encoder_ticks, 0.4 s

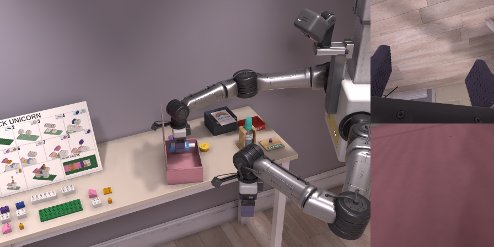R joints 83 7 -88 44 84 -86 28, 689 -74 86, 0 0 -100, 17 -99 0, 47. L joints 90 76 -81 115 94 -98 40, 429 406 215, 0 0 -100, 0 -100 0, 94. Torso joints 314. Base. Camera 506 1574 1281, 8 -83 -55, -100 -7 -4
2990,2125,1050,2552,3002,1073,2365,47,3076,2909,1126,3362,3119,929,2505,94,314,0,0,2048

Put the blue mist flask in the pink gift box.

2940,2074,1051,2439,2978,1122,2306,42,3076,2909,1126,3362,3119,929,2505,94,314,0,0,2048
